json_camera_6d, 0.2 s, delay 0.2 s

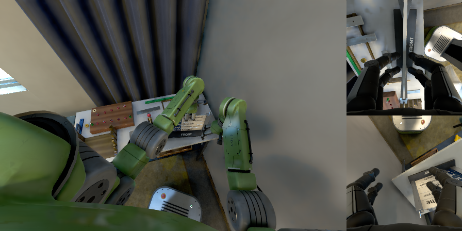R 215 114 714, 0 55 84, -95 -25 17, 104, tips 18 -60 147, 18 60 146, -18 60 146, -18 -60 146. L 90 3 825, 0 53 85, 6 85 -53, 16, tips 19 16 147, 18 -16 147, -18 -16 147, -18 16 147. Base. Camera 894, 0 -54 -84
{"right": {"position": [0.215, 0.114, 0.714], "rotation": [-0.305, 0.797, -0.521, -0.952, -0.255, 0.167], "gripper": 0.104, "thumb": [0.018, -0.060, 0.147], "index": [0.018, 0.060, 0.146], "middle": [-0.018, 0.060, 0.146], "ring": [-0.018, -0.060, 0.146]}, "left": {"position": [0.090, 0.003, 0.825], "rotation": [0.998, -0.049, 0.026, 0.055, 0.845, -0.531], "gripper": 0.016, "thumb": [0.019, 0.016, 0.147], "index": [0.018, -0.016, 0.147], "middle": [-0.018, -0.016, 0.147], "ring": [-0.018, 0.016, 0.147]}, "base": [0.000, 0.000, 0.000]}

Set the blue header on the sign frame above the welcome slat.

{"right": {"position": [0.238, 0.073, 0.690], "rotation": [-0.305, 0.799, -0.519, -0.952, -0.255, 0.168], "gripper": 0.088, "thumb": [0.018, -0.053, 0.147], "index": [0.018, 0.050, 0.146], "middle": [-0.018, 0.050, 0.146], "ring": [-0.018, -0.049, 0.147]}, "left": {"position": [0.101, -0.037, 0.771], "rotation": [0.999, -0.044, 0.032, 0.054, 0.842, -0.537], "gripper": 0.016, "thumb": [0.019, 0.016, 0.147], "index": [0.018, -0.016, 0.147], "middle": [-0.018, -0.016, 0.147], "ring": [-0.018, 0.017, 0.146]}, "base": [0.000, 0.000, 0.000]}
